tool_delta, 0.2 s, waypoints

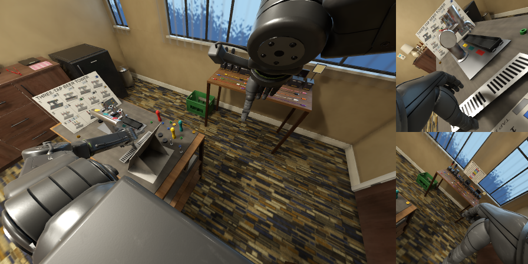R 129 206 258, 0 100 0, 49 0 87, 81, tips 13 -10 103, 18 89 104, 3 90 105, -11 90 102, -24 88 86. L -419 692 460, 0 100 0, 87 0 -50, 67, tips 12 1 105, 18 -78 106, 3 -79 105, -11 -79 102, -23 -78 91. Base. Camera 775, 0 77 64, 100 0 0

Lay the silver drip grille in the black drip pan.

R500500500 L505488503500500499499t500500500i500500500m500500500r500500500l499498499 B500500500
